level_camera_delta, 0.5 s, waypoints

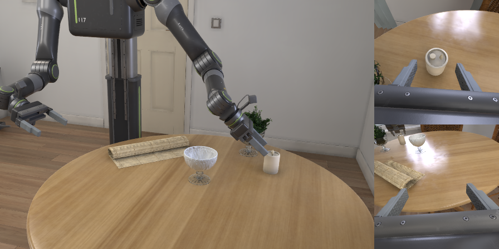R -439 421 1119, 86 34 -38, -41 0 -91, 110. L 268 462 1097, 73 67 -11, -15 0 -99, 72. Camera 548, 1 34 94, 100 -3 0

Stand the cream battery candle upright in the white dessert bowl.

R500500500 L534531495500500500500
